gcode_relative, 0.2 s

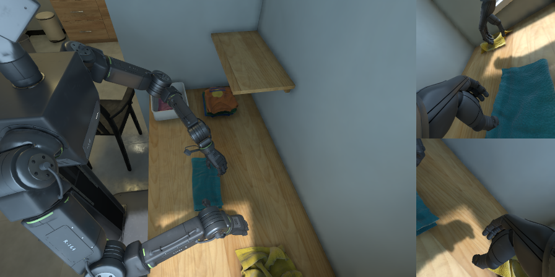R 542 -268 84, -7 -2 -100, 99 15 -7, 40, tips 13 13 105, 17 66 105, 3 66 105, -11 66 102, -23 68 92. L 514 -24 77, 0 0 -100, -70 72 0, 41, tips 13 -13 104, 17 -66 105, 3 -66 105, -10 -66 102, -23 -67 92. Base. Camera 417 -461 864, 9 62 -78, 99 -13 2

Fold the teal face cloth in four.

T1 G91 G1 X-1.7 Y-11.9 Z-1.4 A0.2 B0.8 C1.1 S40.2
T2 G91 G1 X-6.7 Y-17.4 Z0.0 A-0.3 B-0.2 C-6.1 S40.3
